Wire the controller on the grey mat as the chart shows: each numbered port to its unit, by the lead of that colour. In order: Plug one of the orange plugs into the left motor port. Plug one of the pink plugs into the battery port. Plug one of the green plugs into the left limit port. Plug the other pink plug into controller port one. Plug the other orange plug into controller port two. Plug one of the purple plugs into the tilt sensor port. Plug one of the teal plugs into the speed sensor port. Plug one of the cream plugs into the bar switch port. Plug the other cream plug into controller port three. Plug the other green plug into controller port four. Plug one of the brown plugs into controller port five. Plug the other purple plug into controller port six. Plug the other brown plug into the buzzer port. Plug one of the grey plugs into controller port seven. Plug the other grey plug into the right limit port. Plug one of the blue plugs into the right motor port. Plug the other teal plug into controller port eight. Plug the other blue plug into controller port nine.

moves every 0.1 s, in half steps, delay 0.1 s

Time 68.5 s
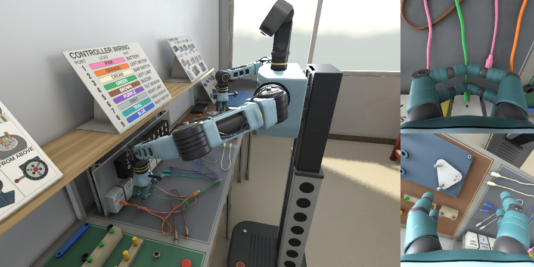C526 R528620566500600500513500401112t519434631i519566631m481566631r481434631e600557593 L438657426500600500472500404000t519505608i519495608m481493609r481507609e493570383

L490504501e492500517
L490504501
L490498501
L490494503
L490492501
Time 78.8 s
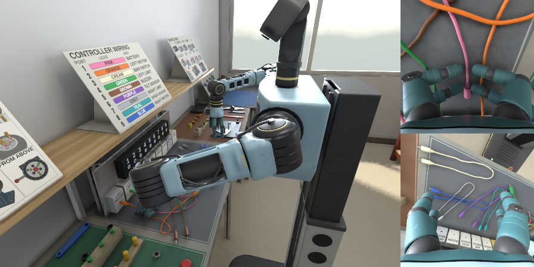C526 R516621504500600500511500401112t519434631i519566631m481566631r481434631e587557530 L445666412494600502467500406013t519515608i519485608m481485608r481514608e473577347

Lr500502502
hold
hold
Lt500496500i500503500m500504500r500497500
Lt500495500i500505501m500505500r500495500
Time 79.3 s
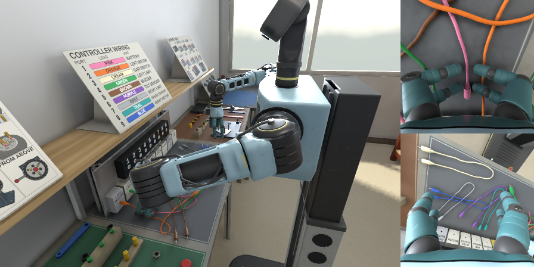C526 R516621504500600500511500401112t519434631i519566631m481566631r481434631e587557530 L445666412494600502467500406016t519516609i519484609m481484609r481517610e473577347

Lt500495500m500505500r500495500
Lt500495500i500505500m500505500r500495500
Lt500495500i500505500m500505500r500495500
Lt500495500i500505500m500505500r500495500
Lt500495500i500505500m500501500r500499500
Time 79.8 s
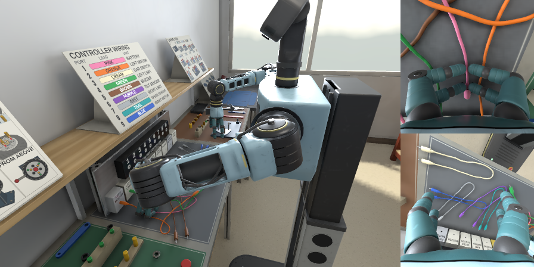C526 R516621504500600500511500401112t519434631i519566631m481566631r481434631e587557530 L445666412494600502467500406001t519508609i519491609m481491609r481510609e473577347

Lt500495500i500505500m500499500
Lt500494499i500506499
Lr500500499
Lt500496496i500506495m500506496r500495496
Lt500496496i500507495r500494497
